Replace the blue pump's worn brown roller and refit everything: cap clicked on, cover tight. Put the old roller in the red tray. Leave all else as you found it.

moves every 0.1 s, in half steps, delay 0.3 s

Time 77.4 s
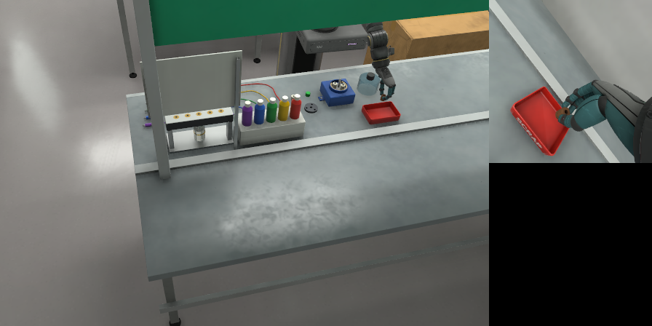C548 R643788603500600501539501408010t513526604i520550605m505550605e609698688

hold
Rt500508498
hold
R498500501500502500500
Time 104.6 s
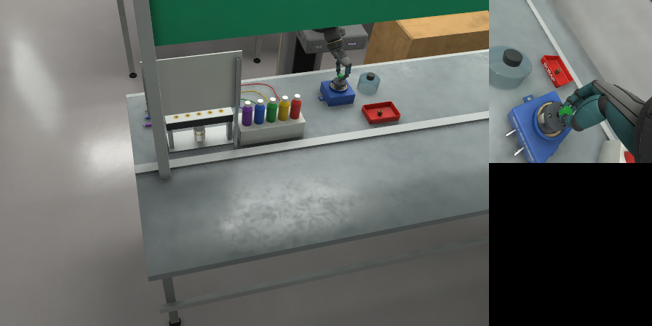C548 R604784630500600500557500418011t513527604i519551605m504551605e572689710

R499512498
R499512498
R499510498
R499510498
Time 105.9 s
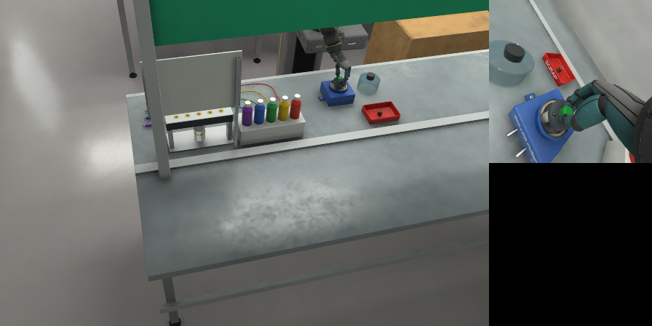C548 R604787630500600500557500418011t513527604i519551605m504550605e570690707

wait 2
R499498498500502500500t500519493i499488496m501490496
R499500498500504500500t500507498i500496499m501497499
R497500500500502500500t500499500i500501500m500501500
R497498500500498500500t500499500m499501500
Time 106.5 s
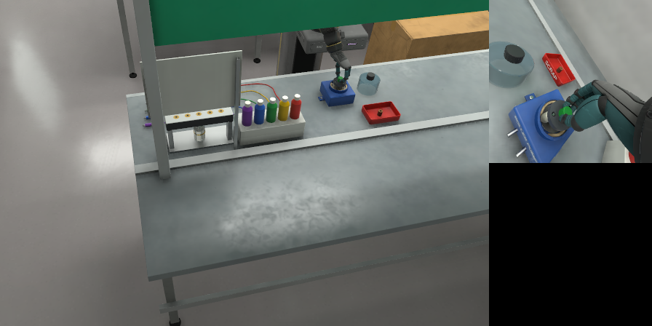C548 R604787630500600500557500418011t512527604i519551605m504551605e571690708

R498490501t500499500i499502500m499502500
R500482500t500498500i499502500m499502500
R500478500t500495500i499505500m500505500
R499478498t500490500i500512499m501511500
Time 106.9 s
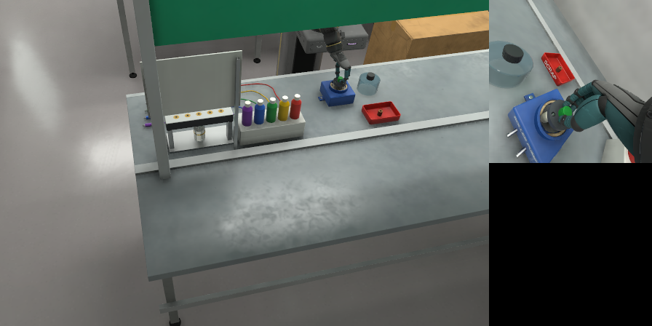C548 R604787630500600500556500417015t513525604i519553606m504553605e571690708

R500486500t500486500i501515499m501515500
Rt500484500i501516500m501516500
Ri501510500
Rm501506500
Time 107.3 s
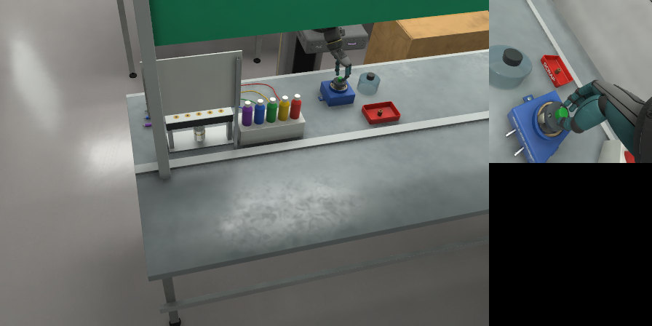C548 R604784630500600500557500418026t512520604i518559606m504558606e572689710

hold
R503498500500498500500
R514494504500490500500
R532490511500480500500
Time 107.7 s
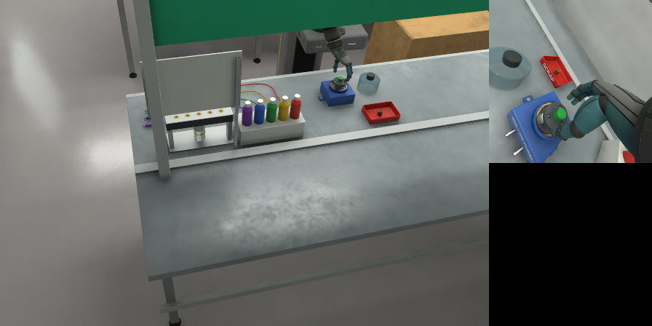C548 R604783630500600500557500418056t512505605i520574605m505574606e573688710

R559492522500460500500
R585494532500442500500
R608496542500426500500
R619498546502420499500
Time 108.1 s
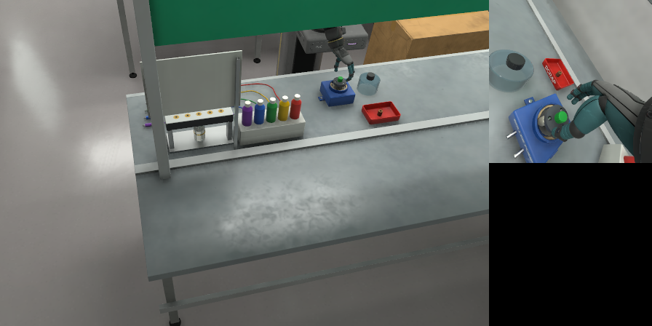C548 R606782631500600500561500421058t512504604i520575605m505575606e572688710

R617504545502422499500
R605512542502428499500
R578518530500446500500
R549522520499466498500
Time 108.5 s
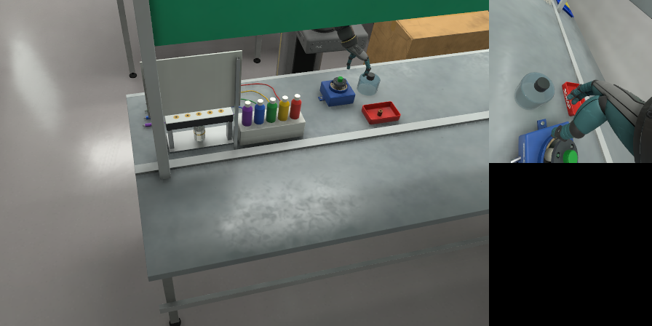C548 R623781637500600500587500450058t512504604i520575605m505575606e570691706

R523516510
hold
R500502500
hold
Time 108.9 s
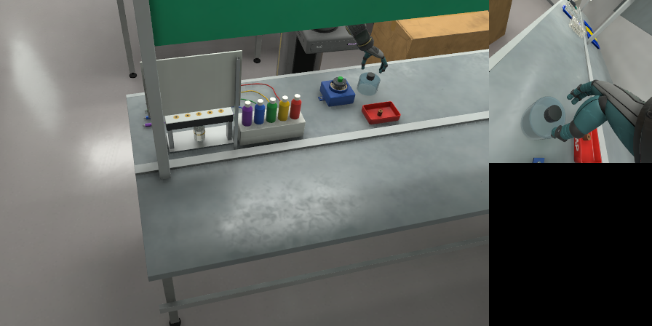C548 R638784643500600500599500484058t512504604i520575605m505575606e571696696

hold
R497516500t500506500i500495500m500495500
R497530500
R497542500i500495500m500495500
R497540500t500505500i500495500m500495500
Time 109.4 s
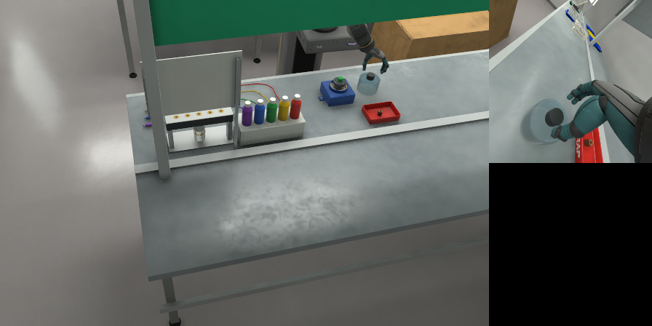C548 R639785644500600500599500486058t512504604i520575605m505575606e570696695

R498528501t500504500i500495500m500494500
Rt500504500i500495500m500494500
Rt500504500i500495500m500494499
Rt500504500i500495500m500494500
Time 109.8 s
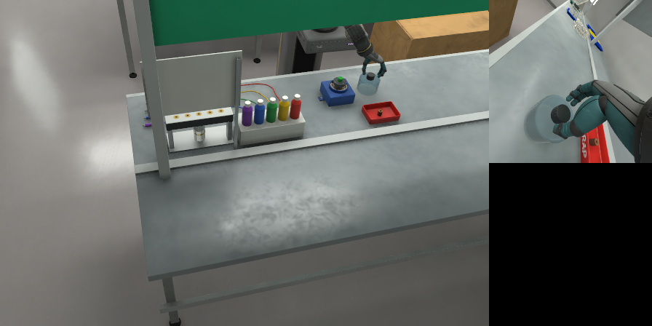C548 R639791644501600500599499486045t513510604i520568605m505569606e569699692

Rt500504500i500495500m500495500
Rt500504500i500495500m500495500
Rt500504500i500495500m500494500
Rt500502500i500495500m500499500
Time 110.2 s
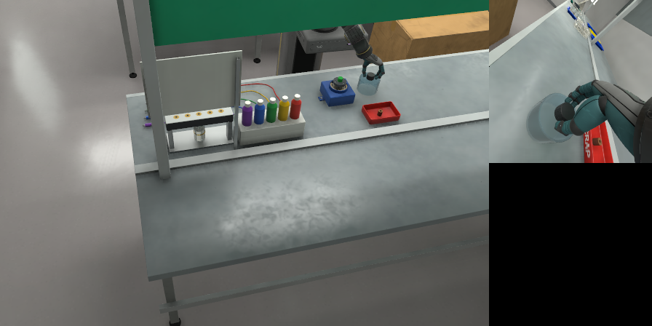C548 R639793644500600500599500486034t513515605i520562605m505561605e569700691

Rt500503499i500499499m500499499
Rt501508498i500498499m500497498
Rt501512498i499496499m500494498
Rt501509499m500496499
